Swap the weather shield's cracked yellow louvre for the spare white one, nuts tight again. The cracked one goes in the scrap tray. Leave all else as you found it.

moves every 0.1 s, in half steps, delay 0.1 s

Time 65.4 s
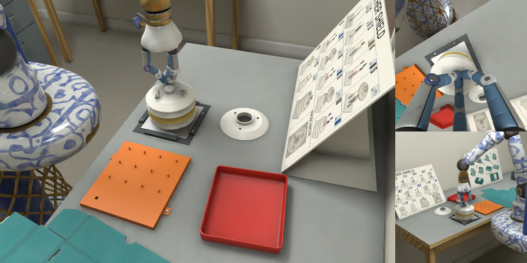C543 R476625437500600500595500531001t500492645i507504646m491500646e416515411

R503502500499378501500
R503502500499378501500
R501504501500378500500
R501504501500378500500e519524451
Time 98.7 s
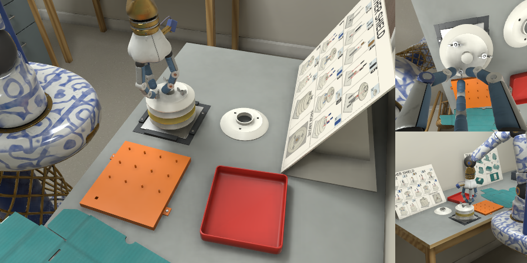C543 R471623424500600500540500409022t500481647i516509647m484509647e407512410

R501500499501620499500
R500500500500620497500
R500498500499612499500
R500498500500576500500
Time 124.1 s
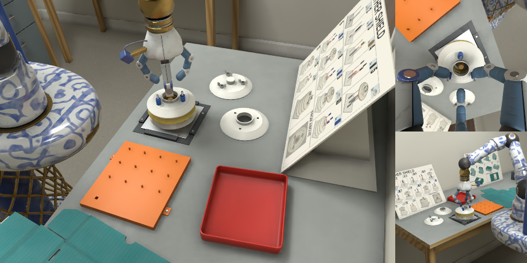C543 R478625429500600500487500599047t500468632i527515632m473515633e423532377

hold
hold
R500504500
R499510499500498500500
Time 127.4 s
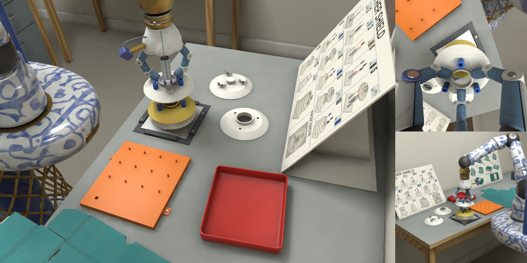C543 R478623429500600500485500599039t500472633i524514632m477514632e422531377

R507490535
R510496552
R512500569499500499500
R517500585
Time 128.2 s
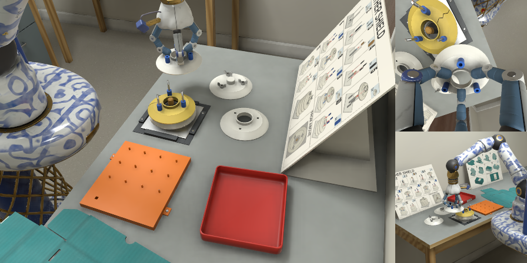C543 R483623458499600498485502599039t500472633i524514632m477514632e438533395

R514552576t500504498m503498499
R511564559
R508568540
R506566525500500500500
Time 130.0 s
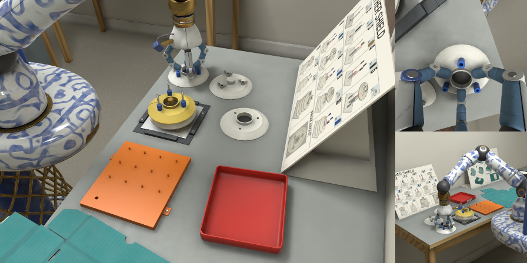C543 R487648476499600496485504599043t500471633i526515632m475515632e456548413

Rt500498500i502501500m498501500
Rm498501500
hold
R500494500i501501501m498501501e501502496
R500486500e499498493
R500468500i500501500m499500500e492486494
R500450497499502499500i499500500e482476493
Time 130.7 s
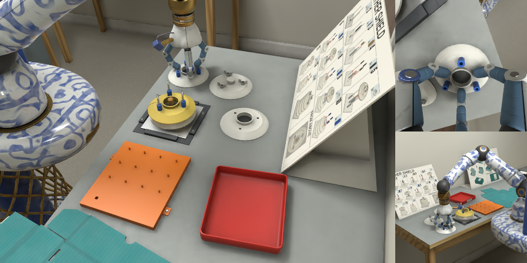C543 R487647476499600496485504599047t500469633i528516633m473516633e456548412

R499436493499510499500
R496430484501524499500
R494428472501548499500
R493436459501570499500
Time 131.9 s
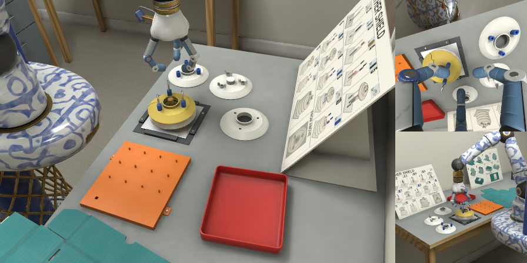C543 R480623443501600499594500533047t500469633i527516633m472516632e423520402

R490504448501582501500
R492508463500566500500
R496508479500544500500e494498500
R497506489500522500500
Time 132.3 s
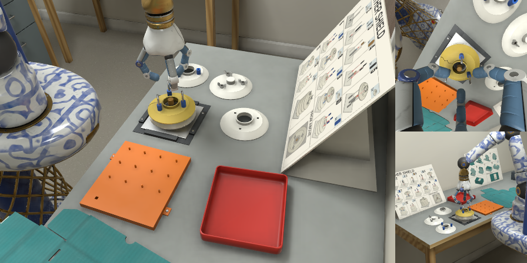C543 R478624431500600500596500473047t500469633i527516633m472516632e415516405

R500504494500508500500
hold
hold
hold
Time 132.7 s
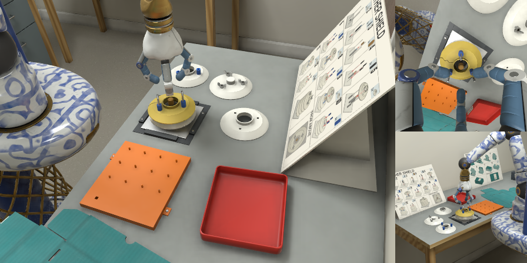C543 R478625429500600500593500463047t500469633i527516633m472516632e415516404

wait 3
R500504500
R501510499500502500500
R501520499
R500528500
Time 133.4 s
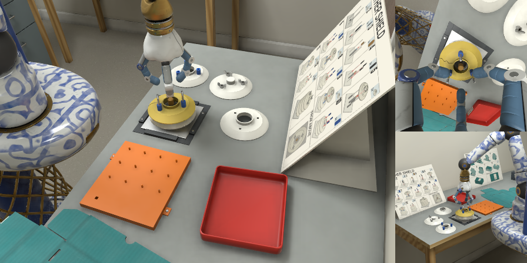C543 R478627429500600500593500462047t500469633i527516633m472516632e416516404

R499536501
R500544500
R500542500
R500532500
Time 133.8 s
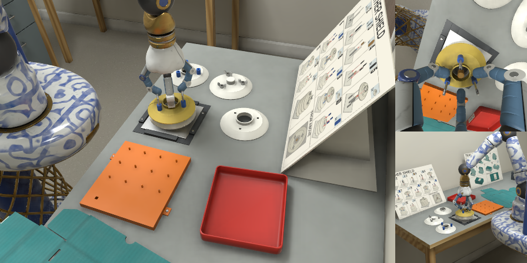C543 R478635429500600500593500462047t500469633i527516633m472516632e421519402

R500520500
R500512500t500501500i497498500m502499500
Rt500503500i496497500m504498500
Rt500503500i496497500m504498500
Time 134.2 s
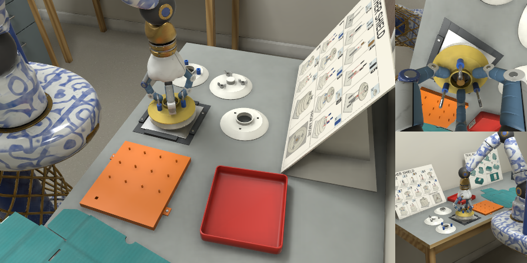C543 R478639429500600500593500462045t500470633i526515633m473515632e425521402

Ri496497500m504498500
Ri499499499m501499499
Rt500504499i496498498m504498498
Rt500505498i495497497m505497497
R500498500
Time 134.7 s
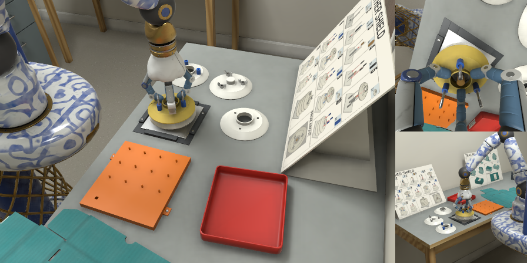C543 R478639429500600500593500462040t500472633i523514633m475514632e425521402

R500492500
R500482500
R499472499
R500466500
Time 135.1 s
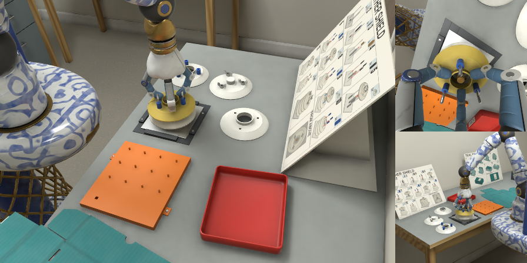C543 R478637429500600500593500462039t500472633i523513632m476514632e424520402

R500460500
R500458500
R500460500
R500464500
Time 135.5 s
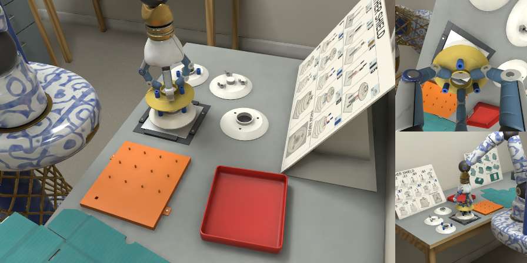C543 R478628429500600500593500462039t500472633i523513632m476514632e418517404

R500470500e483494500
R499482499
R500490500
R500496500
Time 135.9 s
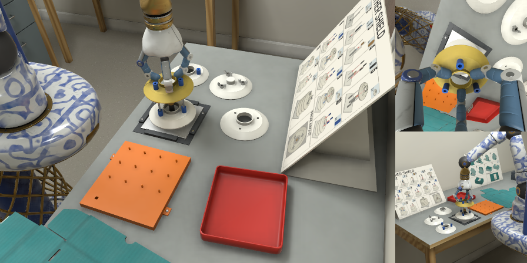C543 R478623429500600500593500462039t500472633i523513632m476514632e414515405

hold
hold
hold
hold
R504496493500498500500
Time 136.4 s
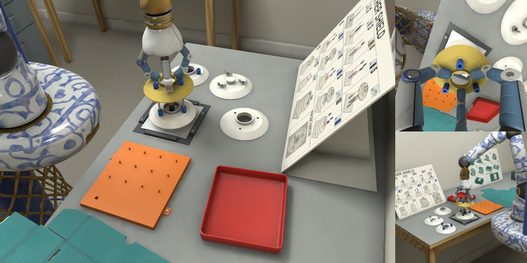C543 R478623429500600500593500462039t500472633i523513632m476514632e414515405

R509492483500494500500
R517494469500490500500
R526498455500488500500
R536500437500482500500
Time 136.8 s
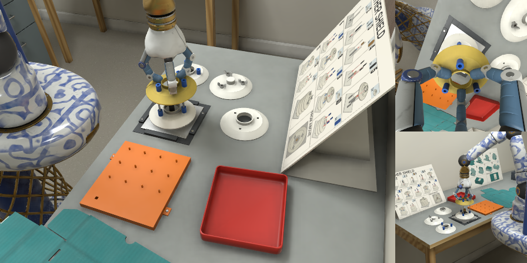C543 R480622425500600500595500467039t500472633i523513632m476514632e414516403

R543500421499476501500
R547500411499470501500i496498498m504497498
R550500408499466499500
R551500407499460499500
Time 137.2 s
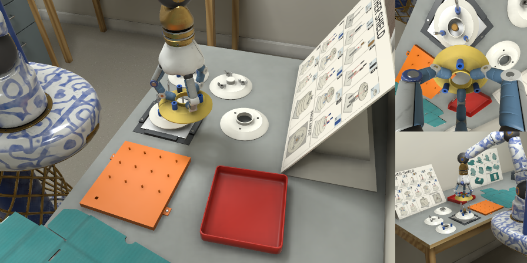C543 R490622408499600500599501486039t500472633i523513632m476514632e419521394

R551500407499456499500e524546439
R551504407499454499500
R551510407499456499500
R551522407497458500500
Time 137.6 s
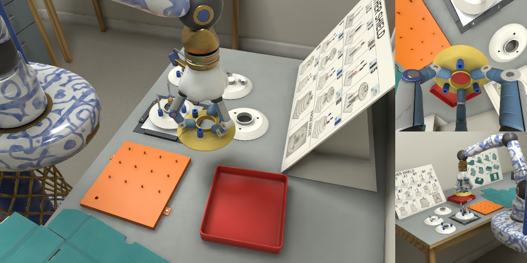C543 R501622388500600501598500519039t500472633i523514632m476514632e424530381

R553534408497462500500
R550546411499468499500
R547554417499472499500
R540550429499478499500
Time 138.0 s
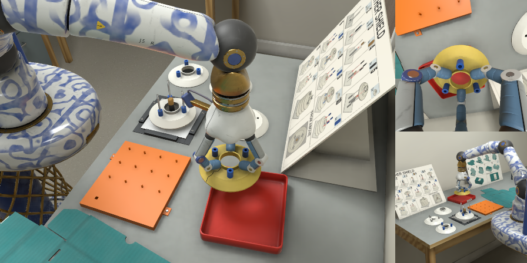C543 R512631368499600501590500544039t500473633i523514632m476514632e432544372

R531542446497484497500
R521528465497490497500
R513516479499494499500
R507506493
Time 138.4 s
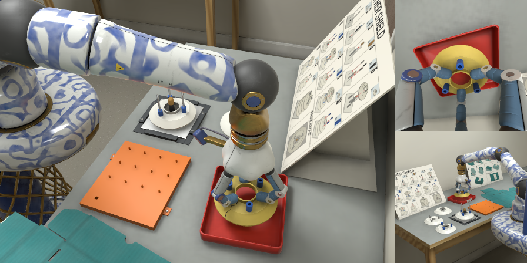C543 R517639357500600500585500553039t500473633i523514632m476514632e439556369

hold
R500498500499500499500
hold
R500500500
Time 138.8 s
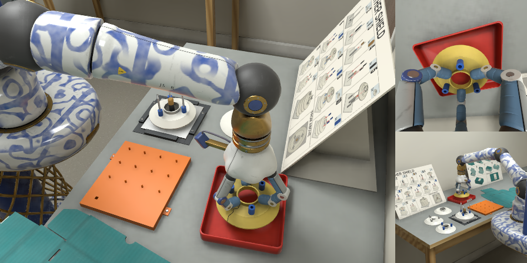C543 R518639357500600500584500554039t500473633i523514632m476514632e439557368

R500502506
R500504511
R499508510
R499516504e499508493
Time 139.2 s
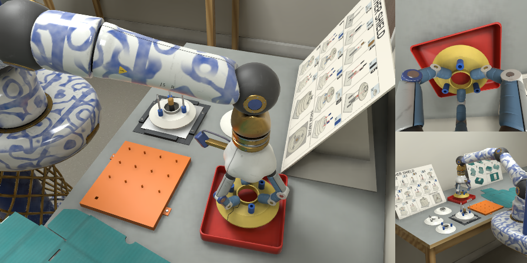C543 R518640358500600500584500554039t500473633i523514632m476514632e439557369

R500522500
R501526499
R500524500
R500520500
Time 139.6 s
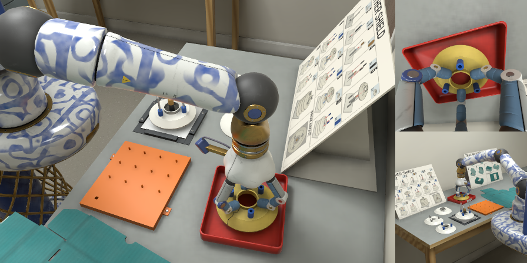C543 R518645358500600500584500554039t500473633i523514632m476514632e440559368

R500512500
R500508500
hold
hold
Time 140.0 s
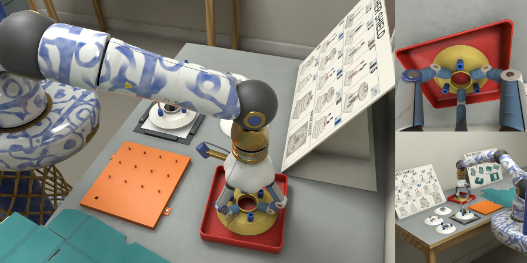C543 R518647358500600500584500554039t500473633i523514632m476514632e440561367

hold
Rt500502499i498499499m502498499
Rt500501500i499500500m501500500
Rt500499500i501500500m499500500
Rt500498500i502501500m499501500
Rt500497500i502501500m498501500
Ri502501500
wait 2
R499496501
R499492501
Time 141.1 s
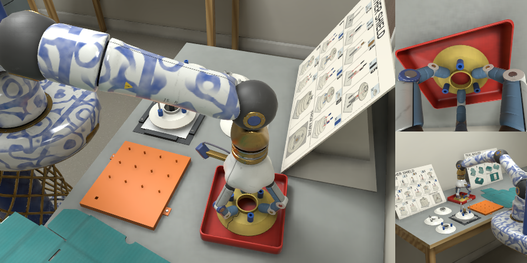C543 R518647358500600500584500554046t500469633i526515632m473516633e440561367

R500480500i501501500
R500464500
R501460507500502500500
R501468518500508500500i501500500
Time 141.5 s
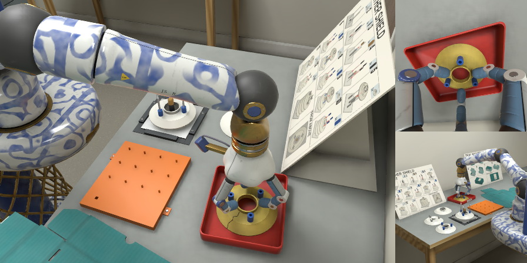C543 R518642359500600500584500554046t500469633i526516633m473516633e440558368

R504482538500516500500
R505492562500526500500
R508498588500538500500e513480530
R511500610500548500500
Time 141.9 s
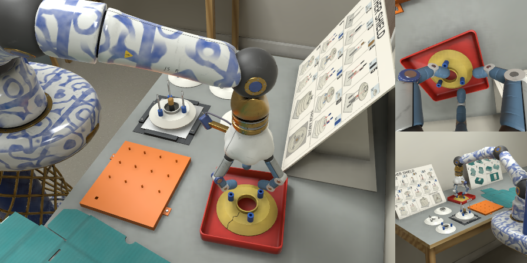C543 R519639369500600499591500540047t500469633i527516633m473516633e440554371

R512500626501554499500
R512500632501558499500
R512498629503558500500
R512498626503556500500e528488560
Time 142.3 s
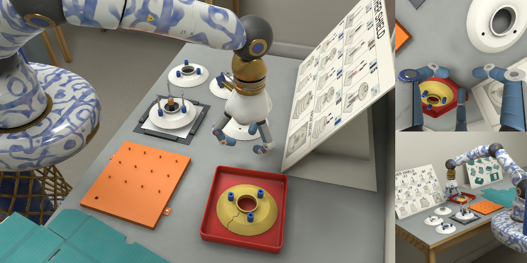C543 R521639395500600499600500501047t500469633i527516633m473516633e445548383

R509502612501546499500
R508508591500534500500
R505508562500522500500
R503506534501512499500
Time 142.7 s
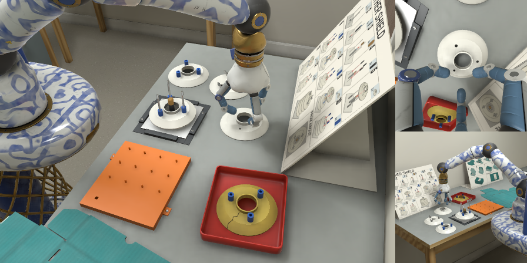C543 R523640417500600499596500470047t500469633i527516633m473516633e450546395

R501504516501506499500
hold
hold
hold
